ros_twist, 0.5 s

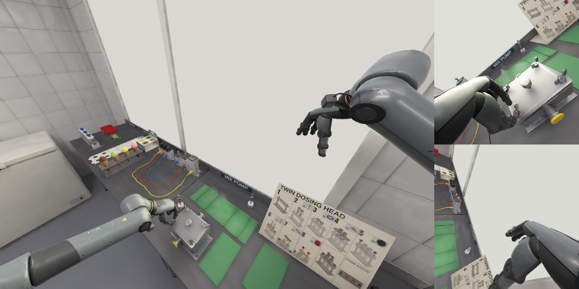R 530 -275 598, 0 0 -100, 100 0 0, 96, tips 17 -13 122, 29 106 123, 6 107 125, -18 107 121. L 515 242 159, -1 0 -100, -79 62 1, 10, tips 17 -28 124, 25 -65 125, 6 -44 75, -13 -40 67. Base. Camera 139 3 835, 83 3 -55, 4 -100 0

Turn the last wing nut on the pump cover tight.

right_twist: {linear: {x: 0.000, y: 0.000, z: 0.000}, angular: {x: 0.00, y: 0.00, z: 0.00}}
right_gripper: {position: 0.096}
right_thumb: {thumb_x: 0.000, thumb_y: 0.000, thumb_z: 0.000}
right_index: {index_x: 0.000, index_y: 0.000, index_z: 0.000}
right_middle: {middle_x: 0.000, middle_y: 0.000, middle_z: 0.000}
right_ring: {ring_x: 0.000, ring_y: 0.000, ring_z: 0.000}
left_twist: {linear: {x: -0.002, y: -0.002, z: -0.004}, angular: {x: 0.01, y: 0.00, z: 0.29}}
left_gripper: {position: 0.000}
left_thumb: {thumb_x: 0.000, thumb_y: -0.019, thumb_z: -0.005}
left_index: {index_x: -0.002, index_y: 0.019, index_z: -0.006}
left_middle: {middle_x: 0.000, middle_y: 0.000, middle_z: -0.004}
left_ring: {ring_x: 0.000, ring_y: 0.001, ring_z: -0.003}
cmd_vel: {linear: {x: 0.000, y: 0.000}, angular: {z: 0.000}}
